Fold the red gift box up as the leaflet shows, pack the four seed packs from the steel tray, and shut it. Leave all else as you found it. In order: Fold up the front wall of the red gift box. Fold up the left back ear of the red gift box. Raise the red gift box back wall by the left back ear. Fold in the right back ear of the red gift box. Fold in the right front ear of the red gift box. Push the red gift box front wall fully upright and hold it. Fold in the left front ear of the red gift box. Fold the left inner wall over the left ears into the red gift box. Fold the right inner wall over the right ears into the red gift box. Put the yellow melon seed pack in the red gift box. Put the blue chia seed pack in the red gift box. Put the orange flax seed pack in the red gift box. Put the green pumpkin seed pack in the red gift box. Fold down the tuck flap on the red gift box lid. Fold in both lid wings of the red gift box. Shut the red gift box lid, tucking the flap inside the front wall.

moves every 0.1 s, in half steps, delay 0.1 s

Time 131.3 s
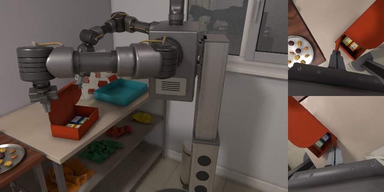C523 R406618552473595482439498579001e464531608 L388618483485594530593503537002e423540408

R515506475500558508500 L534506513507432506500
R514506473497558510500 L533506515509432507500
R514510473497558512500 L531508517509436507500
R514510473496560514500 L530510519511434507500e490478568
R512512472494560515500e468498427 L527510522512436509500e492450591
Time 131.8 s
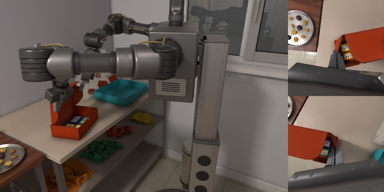C523 R409619546458591498487496599001e459533600 L396619486462591520555505584002e422542414

R511512474493556517500e469482415 L525510521513442512500e499440603
R517516482499536520500e476476421 L524516511512462516500e503458586
R521518491504514524500e484482436 L522518502509486521500e504476568
R524522496506502524500e486500444 L522520496506500524500e504500555
R522524496508500525500e485506434 L522522494506502524500e506508568
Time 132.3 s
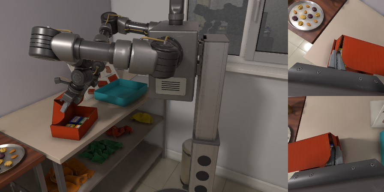C523 R413622541444582513524501597001e453530581 L402622490443581511517499599002e421532436

R521526498508500525500e484508415 L520524495504500524500e513508589
R519524497506500522500e489510406 L520522495504500522500e519510605
R515516498503500513500e493508434 L516514496503500513500e515508566
R508508500 Le506500522
hold
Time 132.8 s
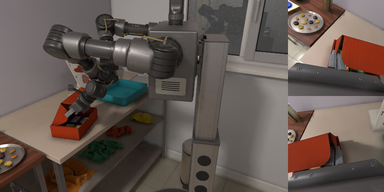C523 R417626540426566516523502597001e449532561 L406627489426565515518498598002e425535459

hold
L504500501499502496519
hold
hold
L504498499501500498500
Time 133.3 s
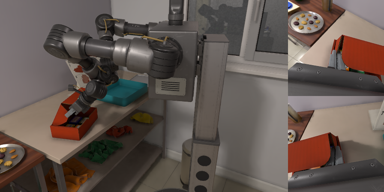C523 R416626540427566516523502597001e449532562 L406627489426566514518499598009e425534459

L505500497
L524510494499500496500e509498527
L542518484499500489500e509500527
L533508463503502482500e484490438
L510494441507504475500e464484314
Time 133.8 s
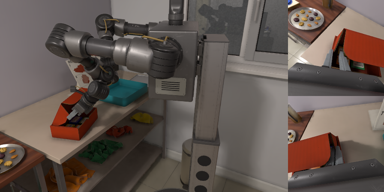C523 R417626540427566516523502597001e449532561 L412629487430570515518498598021e424533458

L492480431513504468500
L487466451523490461500
L487452480530476452500
R506502502499500498500 L489442501531468446500
L490442506529466446500
